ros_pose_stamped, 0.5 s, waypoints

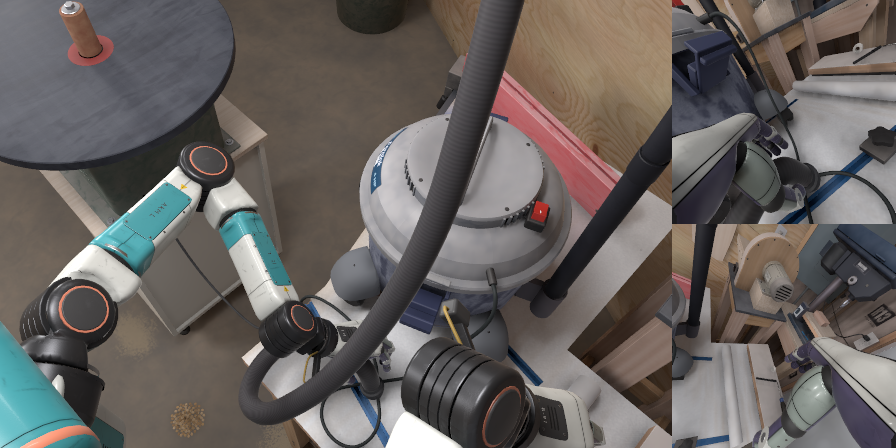R 596 49 495, 0 0 -100, 100 0 0, 93, tips 15 -10 122, 21 103 119, 4 105 123, -13 105 119, -28 101 98. L 446 231 104, 18 -19 -97, -92 -37 -9, 53, tips 15 -13 122, 21 -82 123, 4 -81 123, -12 -82 120, -28 -83 106. Camera 399 -83 1122, -2 53 -85, 100 3 0
right_pose: {position: {x: 0.5962, y: 0.0493, z: 0.4950}, orientation: {x: -0.707, y: -0.707, z: 0.001, w: 0.000}}
right_gripper: {position: 0.0931}
right_thumb: {thumb_x: 0.0148, thumb_y: -0.0097, thumb_z: 0.1220}
right_index: {index_x: 0.0213, index_y: 0.1034, index_z: 0.1191}
right_middle: {middle_x: 0.0039, middle_y: 0.1051, middle_z: 0.1229}
right_ring: {ring_x: -0.0126, ring_y: 0.1054, ring_z: 0.1195}
right_little: {little_x: -0.0284, little_y: 0.1015, little_z: 0.0984}
left_pose: {position: {x: 0.4458, y: 0.2309, z: 0.1039}, orientation: {x: 0.818, y: -0.560, z: 0.127, w: 0.029}}
left_gripper: {position: 0.0529}
left_thumb: {thumb_x: 0.0153, thumb_y: -0.0133, thumb_z: 0.1223}
left_index: {index_x: 0.0209, index_y: -0.0817, index_z: 0.1231}
left_middle: {middle_x: 0.0042, middle_y: -0.0807, middle_z: 0.1230}
left_ring: {ring_x: -0.0123, ring_y: -0.0824, ring_z: 0.1196}
left_little: {little_x: -0.0277, little_y: -0.0828, little_z: 0.1060}

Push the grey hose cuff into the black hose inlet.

right_pose: {position: {x: 0.5961, y: 0.0490, z: 0.4949}, orientation: {x: -0.707, y: -0.707, z: 0.000, w: 0.000}}
left_pose: {position: {x: 0.4528, y: 0.2273, z: 0.0623}, orientation: {x: 0.813, y: -0.567, z: 0.130, w: 0.006}}
left_gripper: {position: 0.0396}
left_thumb: {thumb_x: 0.0153, thumb_y: -0.0175, thumb_z: 0.1223}
left_index: {index_x: 0.0209, index_y: -0.0730, index_z: 0.1231}
left_middle: {middle_x: 0.0042, middle_y: -0.0710, middle_z: 0.1230}
left_ring: {ring_x: -0.0123, ring_y: -0.0722, ring_z: 0.1197}
left_little: {little_x: -0.0277, little_y: -0.0843, little_z: 0.1058}
